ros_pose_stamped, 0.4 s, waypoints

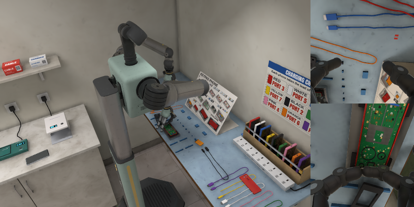R 278 101 884, -1 0 -100, -97 -25 1, 0, tips 0 -10 129, 23 83 143, 0 8 131, -23 86 142. L 438 338 992, 0 1 -100, 100 -1 0, 64, tips 0 41 140, 23 -101 130, 0 -40 141, -23 -103 129. Base. Camera -286 -1141 2066, 29 75 -59, 90 -43 -10
right_pose: {position: {x: 0.2784, y: 0.1009, z: 0.8844}, orientation: {x: 0.791, y: -0.612, z: -0.003, w: 0.004}}
right_gripper: {position: 0.0000}
right_thumb: {thumb_x: 0.0000, thumb_y: -0.0097, thumb_z: 0.1293}
right_index: {index_x: 0.0230, index_y: 0.0826, index_z: 0.1426}
right_middle: {middle_x: 0.0000, middle_y: 0.0079, middle_z: 0.1309}
right_ring: {ring_x: -0.0230, ring_y: 0.0860, ring_z: 0.1419}
left_pose: {position: {x: 0.4378, y: 0.3384, z: 0.9922}, orientation: {x: -0.709, y: -0.705, z: -0.003, w: 0.001}}
left_gripper: {position: 0.0638}
left_thumb: {thumb_x: 0.0000, thumb_y: 0.0413, thumb_z: 0.1398}
left_index: {index_x: 0.0230, index_y: -0.1013, index_z: 0.1304}
left_middle: {middle_x: 0.0000, middle_y: -0.0402, middle_z: 0.1414}
left_ring: {ring_x: -0.0230, ring_y: -0.1026, ring_z: 0.1290}
base: {forward: 0.0000, left: 0.0000, turn_left: 0.000}

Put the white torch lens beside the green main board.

right_pose: {position: {x: 0.2789, y: 0.1003, z: 0.8801}, orientation: {x: 0.790, y: -0.613, z: -0.004, w: 0.004}}
right_thumb: {thumb_x: 0.0000, thumb_y: -0.0058, thumb_z: 0.1273}
right_index: {index_x: 0.0230, index_y: 0.0827, index_z: 0.1426}
right_middle: {middle_x: 0.0000, middle_y: 0.0029, middle_z: 0.1277}
right_ring: {ring_x: -0.0230, ring_y: 0.0906, ring_z: 0.1379}
left_pose: {position: {x: 0.4379, y: 0.3384, z: 0.9921}, orientation: {x: -0.709, y: -0.705, z: -0.003, w: 0.001}}
left_gripper: {position: 0.0634}
left_thumb: {thumb_x: 0.0000, thumb_y: 0.0410, thumb_z: 0.1397}
left_index: {index_x: 0.0230, index_y: -0.1024, index_z: 0.1295}
left_middle: {middle_x: 0.0000, middle_y: -0.0408, middle_z: 0.1414}
left_ring: {ring_x: -0.0230, ring_y: -0.1026, ring_z: 0.1289}
base: {forward: 0.0000, left: -0.0001, turn_left: 0.000}
